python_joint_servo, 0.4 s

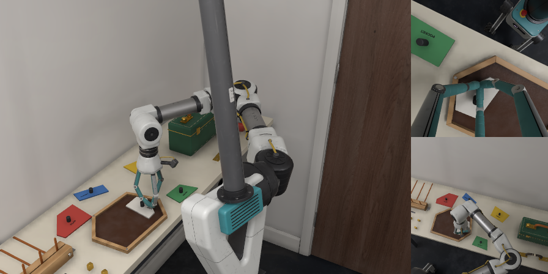R joints 111 42 -98 112 -84 86 152, 476 -89 832, 1 1 -100, -15 99 1, 0, tips 0 -5 200, 5 3 200, -4 4 200. Torso joints 209. Base. Camera -560 722 1861, 60 -62 -51, -72 -69 0
arm.servo_j([1.938, 0.726, -1.709, 1.961, -1.463, 1.493, 2.648])
arm.gripper.move(0.000)
arm.move_thumb(0.000, -0.005, 0.200)
arm.move_index(0.005, 0.003, 0.200)
arm.move_middle(-0.004, 0.004, 0.200)
torso.move(0.209)
base.move(0.000, 0.000, 0.000)

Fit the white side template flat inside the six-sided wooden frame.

arm.servo_j([1.962, 0.676, -1.679, 1.874, -1.424, 1.542, 2.484])
arm.gripper.move(0.028)
arm.move_thumb(0.000, -0.020, 0.200)
arm.move_index(0.018, 0.010, 0.200)
arm.move_middle(-0.017, 0.010, 0.200)
